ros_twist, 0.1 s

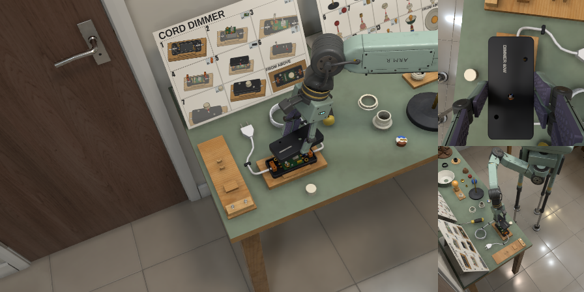R 619 -227 121, 18 22 -96, 77 -64 0, 57. Base. Camera 437 365 966, 35 -48 -80, -91 -40 -15

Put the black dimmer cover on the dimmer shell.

twist: {linear: {x: 0.020, y: 0.018, z: -0.128}, angular: {x: 0.02, y: -0.05, z: -0.24}}
gripper: {position: 0.045}
cmd_vel: {linear: {x: 0.000, y: 0.000}, angular: {z: 0.00}}
